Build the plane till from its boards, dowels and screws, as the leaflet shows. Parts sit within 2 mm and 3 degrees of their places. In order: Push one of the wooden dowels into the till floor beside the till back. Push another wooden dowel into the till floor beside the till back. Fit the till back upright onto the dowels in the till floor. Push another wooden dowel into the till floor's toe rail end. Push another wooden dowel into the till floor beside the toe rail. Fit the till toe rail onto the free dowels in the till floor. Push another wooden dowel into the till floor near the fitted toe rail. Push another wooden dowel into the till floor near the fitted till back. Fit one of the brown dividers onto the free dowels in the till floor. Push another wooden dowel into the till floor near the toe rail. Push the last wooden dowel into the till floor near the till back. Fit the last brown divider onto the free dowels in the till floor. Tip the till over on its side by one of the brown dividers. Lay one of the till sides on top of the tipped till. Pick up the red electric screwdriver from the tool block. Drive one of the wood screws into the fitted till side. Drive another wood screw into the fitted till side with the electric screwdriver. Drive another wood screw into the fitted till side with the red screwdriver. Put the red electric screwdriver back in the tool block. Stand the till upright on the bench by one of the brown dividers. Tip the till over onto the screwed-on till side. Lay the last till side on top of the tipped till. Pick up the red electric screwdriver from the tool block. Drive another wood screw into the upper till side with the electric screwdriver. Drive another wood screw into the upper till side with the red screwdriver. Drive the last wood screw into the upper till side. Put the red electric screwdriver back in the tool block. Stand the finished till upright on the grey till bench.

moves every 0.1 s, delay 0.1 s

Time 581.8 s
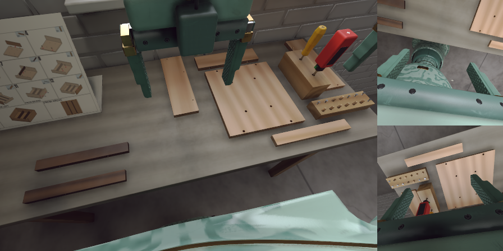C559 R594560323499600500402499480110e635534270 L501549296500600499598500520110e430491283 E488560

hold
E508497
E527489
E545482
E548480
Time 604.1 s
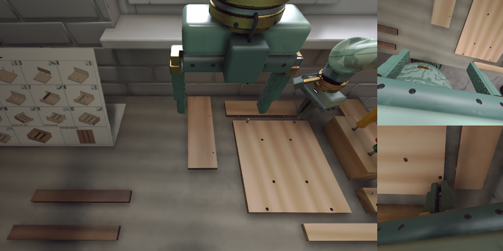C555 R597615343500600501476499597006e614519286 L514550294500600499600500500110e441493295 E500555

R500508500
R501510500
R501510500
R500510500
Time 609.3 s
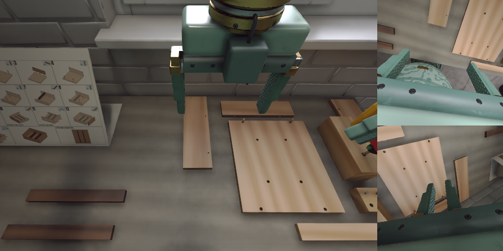C555 R575567292450586501414450500020e639540234 L514550294500600499600500500110e440493295 E500555

B500459500
B500455500
B500451501
R500500499 B500449501
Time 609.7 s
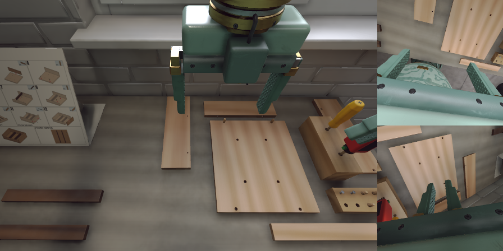C555 R575567292449586501414450500020e640540234 L514550294500600499600500500110e441493295 E500555

B500448500
B500450500
B500453500
B500456500
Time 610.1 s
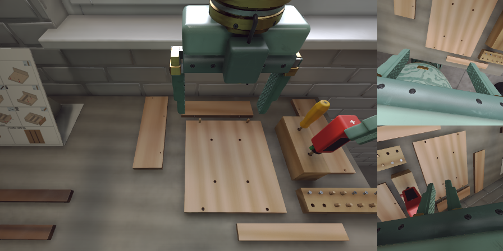C555 R575567292449586501414449500020e637540234 L514550294500600499600500500110e438493295 E500555

B500461500
B500468500
B500475500
B500483500
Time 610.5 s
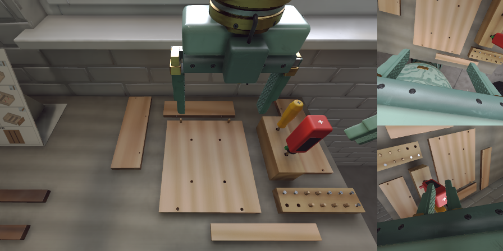C555 R575567292449586501414449500020e638540234 L514550294500600499600500500110e439493295 E500555

B500492500
hold
hold
hold
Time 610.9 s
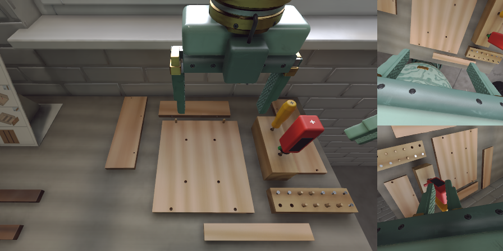C555 R575567292449586501414449500020e640540234 L514550294500600499600500500110e442493295 E500555

hold
L502505502500505498500
L504511505501511495500
L506519509502518492500
